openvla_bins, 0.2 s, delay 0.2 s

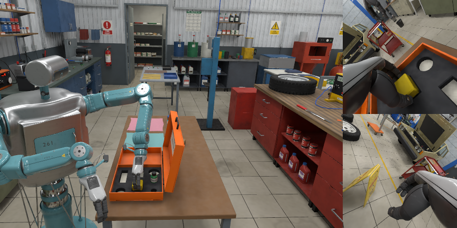R -252 347 850, -3 94 34, 55 30 -78, 41, tips 15 19 124, 21 74 126, 4 74 125. L -166 341 1184, -2 94 35, -4 -35 93, 46, tips 16 -13 125, 21 -74 125, 4 -74 125. Base. Camera 1580, 3 -94 -34

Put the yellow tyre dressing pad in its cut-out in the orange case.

128 128 128 128 128 128 109 128 128 128 128 128 128 128 128 128 128 128 128 128 128 128 139 128 130 128 128 126 128 128 126 128 128 128 128
